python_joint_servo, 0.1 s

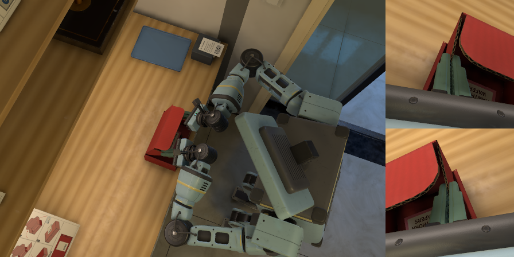R joints 102 32 -88 121 30 -94 96, 543 -114 164, 78 -8 -62, -15 -99 -5, 2. L joints 90 21 -76 117 20 -107 90, 535 73 166, 78 14 -62, 22 -97 6, 2. Torso joints 446. Base. Camera 367 435 1591, 7 -34 -94, -92 -38 7
right.servo_j([1.785, 0.563, -1.543, 2.116, 0.516, -1.647, 1.676])
right.gripper.move(0.002)
left.servo_j([1.575, 0.374, -1.332, 2.043, 0.351, -1.868, 1.576])
left.gripper.move(0.002)
torso.move(0.446)
base.move(0.000, 0.000, 0.000)

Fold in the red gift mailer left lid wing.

right.servo_j([1.733, 0.575, -1.616, 2.184, 0.302, -1.669, 1.754])
right.gripper.move(0.000)
left.servo_j([1.539, 0.389, -1.435, 2.101, 0.163, -1.866, 1.641])
left.gripper.move(0.000)
